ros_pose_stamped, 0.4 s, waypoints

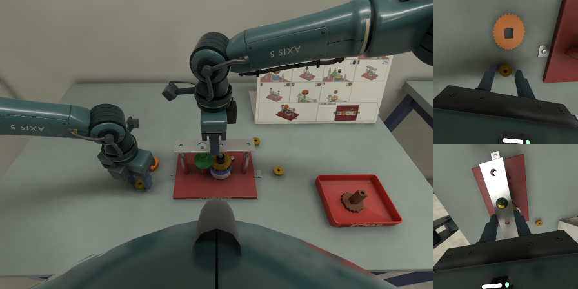R 424 5 138, 0 -1 -100, 100 2 0, 35. L 386 204 28, -1 0 -100, -27 -96 0, 42. Base. Head 0 50. Camera 106 0 512, 64 0 -76, 0 -100 0
right_pose: {position: {x: 0.4240, y: 0.0050, z: 0.1385}, orientation: {x: 0.701, y: 0.713, z: -0.002, w: 0.004}}
right_gripper: {position: 0.0350}
left_pose: {position: {x: 0.3863, y: 0.2039, z: 0.0277}, orientation: {x: 0.991, y: -0.135, z: -0.003, w: 0.001}}
left_gripper: {position: 0.0421}
base: {forward: 0.0000, left: 0.0000, turn_left: 0.000}
head: {pan: 0.000, tilt: 0.871}

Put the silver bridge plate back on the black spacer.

right_pose: {position: {x: 0.4241, y: 0.0052, z: 0.1205}, orientation: {x: 0.705, y: 0.709, z: -0.001, w: -0.001}}
right_gripper: {position: 0.0250}
left_pose: {position: {x: 0.3861, y: 0.2039, z: 0.0163}, orientation: {x: 0.991, y: -0.134, z: -0.003, w: 0.002}}
base: {forward: 0.0002, left: -0.0002, turn_left: 0.000}
